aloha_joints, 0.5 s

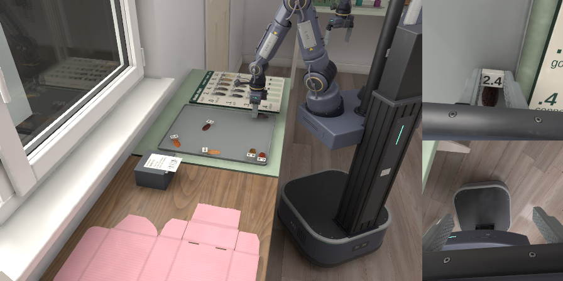R joints -25 11 5 106 -19 74 37, 361 -108 241, 0 0 -100, 0 -100 0, 110. L joints 34 7 -24 135 -20 24 17, 188 416 29, 0 0 -100, 84 -55 0, 30. Torso joints 430. Base. Camera -992 1068 815, 77 -29 -58, -35 -94 0
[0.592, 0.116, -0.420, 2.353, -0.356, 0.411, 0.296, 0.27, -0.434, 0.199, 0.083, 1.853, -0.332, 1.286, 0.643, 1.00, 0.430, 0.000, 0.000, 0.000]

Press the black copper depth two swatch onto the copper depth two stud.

[0.438, 0.004, -0.299, 2.331, -0.455, 0.619, 0.593, 0.18, -0.434, 0.199, 0.083, 1.853, -0.332, 1.286, 0.642, 1.00, 0.430, 0.000, 0.000, 0.000]
